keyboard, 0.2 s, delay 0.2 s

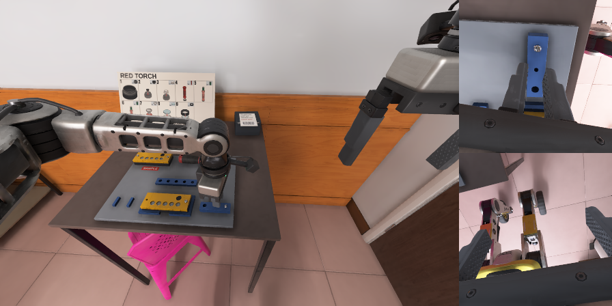R 221 148 163, 0 100 0, 100 0 -6, 110. L -32 396 261, 0 100 0, -24 0 -97, 19. Base. Camera 461, 0 66 76, 100 0 0

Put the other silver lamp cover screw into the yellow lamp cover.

L> d6 f6 s1 q7
